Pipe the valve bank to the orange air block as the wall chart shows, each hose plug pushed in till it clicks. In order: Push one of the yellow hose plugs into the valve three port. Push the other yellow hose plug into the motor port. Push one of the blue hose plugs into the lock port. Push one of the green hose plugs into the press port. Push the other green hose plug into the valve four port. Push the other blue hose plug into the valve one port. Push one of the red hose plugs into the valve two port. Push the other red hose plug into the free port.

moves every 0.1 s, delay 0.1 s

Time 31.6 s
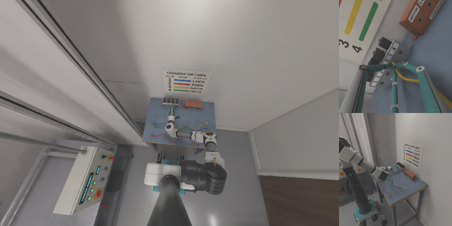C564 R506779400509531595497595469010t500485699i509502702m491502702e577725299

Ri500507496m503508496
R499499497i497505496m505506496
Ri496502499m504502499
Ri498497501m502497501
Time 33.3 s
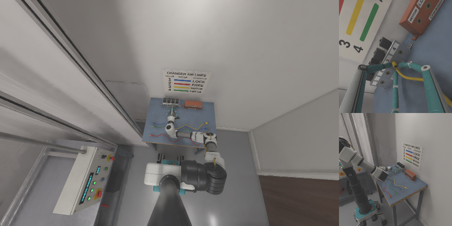C564 R506777399510532594497595468022t500483699i515509699m485509699e577725299

R516460483489511502500e514490504
R524460478488516502500
R531468475489519502500
R538478474490521502500
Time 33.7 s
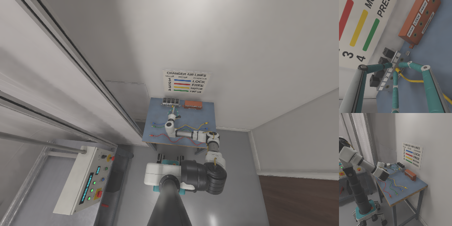C564 R512766394520543588490590458022t500483699i515509699m485509699e581722300

R542484474492522502500
R546489474493523502500
R549493473494523502500
R552496474495523502500
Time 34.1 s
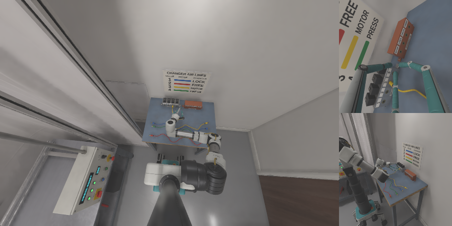C564 R528762384539552576477585454022t500483699i515509699m485509699e584724297

R554498474496523503500
R555499474496523503500
R556501474496523503500
R555501475497523503500e513508478
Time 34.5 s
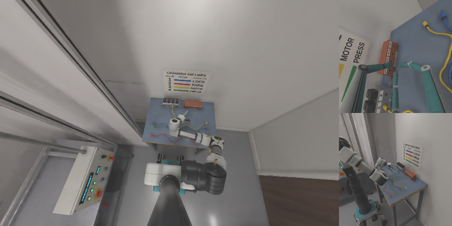C564 R548762375554557561462582457022t500483699i515509699m485509699e588726292

R554503476497522503500e499524462
R554506476497522503500e487535452
R556510475497522503500e482536449
R556517476498522503500e490525459
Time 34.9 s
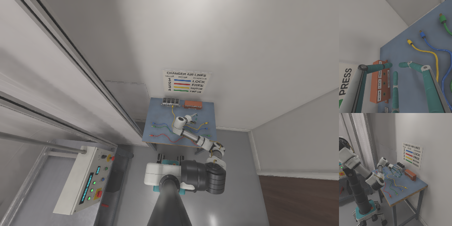C564 R567764366565563544448578465022t500483699i515509699m485509699e589732281

R553524478498521503500
R544530483499517502500
R534532488499512502500
R522528493499507501500
